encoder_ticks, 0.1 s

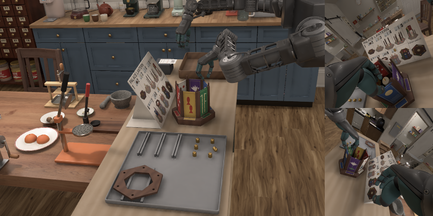R joints 70 68 -68 79 -68 69 124, 574 -410 295, 0 0 -100, 50 87 0, 28, tips 15 26 124, 24 68 125, 6 69 125, -10 41 66. L joints 67 -5 -89 90 28 -105 103, 460 -143 221, 6 2 -100, -96 -28 -6, 20, tips 15 -29 125, 21 -64 126, 4 -64 125, -12 -65 122. Torso joints 513. Base. Camera 434 1578 988, 13 -87 -48, -99 -11 -7
2843,2820,1271,2951,1271,2828,3463,28,15,26,124,24,68,125,6,69,125,-10,41,66,2813,1996,1041,3068,2367,856,3221,20,15,-29,125,21,-64,126,4,-64,125,-12,-65,122,513,0,0,2048

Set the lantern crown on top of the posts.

2843,2821,1271,2951,1271,2828,3463,27,15,25,124,24,68,125,6,68,124,-10,40,65,2816,1995,1046,3070,2370,850,3218,20,15,-30,124,21,-64,126,4,-64,126,-12,-65,122,513,0,0,2048
